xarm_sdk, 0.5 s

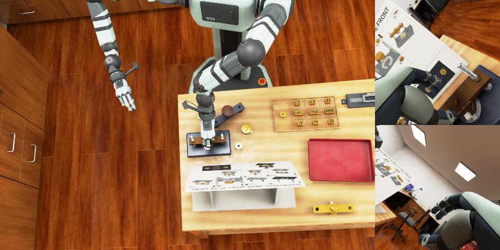R 501 -291 197, 58 47 -67, 61 29 74, 38, tips 12 14 104, 20 65 105, 5 65 105, -8 34 56. L 545 21 116, 0 0 -100, -96 -27 0, 41, tips 13 -12 104, 20 -66 106, 5 -66 105, -8 -34 56. Base. Camera 974 224 1637, -29 -18 -94, -23 97 -11
right.set_servo_cartesian([501.2, -290.5, 196.8, 132.2, -6.5, 122.8])
right.set_gripper_position(403)
right.move_thumb(12.4, 13.9, 104.4)
right.move_index(20.2, 64.8, 105.1)
right.move_middle(5.2, 64.7, 105.2)
right.move_ring(-8.4, 33.9, 55.9)
left.set_servo_cartesian([545.3, 21.1, 116.0, 179.9, -0.1, -74.6])
left.set_gripper_position(436)
left.move_thumb(12.7, -12.3, 104.2)
left.move_index(19.9, -66.3, 105.5)
left.move_middle(5.2, -66.2, 105.3)
left.move_ring(-8.2, -33.7, 55.6)
base.move(0.0, 0.0, 0.0)

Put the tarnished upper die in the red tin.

right.set_servo_cartesian([501.1, -290.3, 196.5, 132.2, -6.5, 122.8])
right.set_gripper_position(400)
right.move_thumb(12.5, 13.7, 104.4)
right.move_index(20.1, 63.9, 105.1)
right.move_middle(5.2, 64.8, 105.2)
right.move_ring(-8.3, 33.9, 56.0)
left.set_servo_cartesian([548.3, 25.4, 81.6, 179.9, -0.1, -74.6])
left.set_gripper_position(438)
left.move_thumb(12.7, -11.5, 104.2)
left.move_index(20.0, -66.3, 105.5)
left.move_middle(5.2, -66.4, 105.4)
left.move_ring(-8.2, -33.8, 56.2)
base.move(-0.1, -0.2, 0.0)
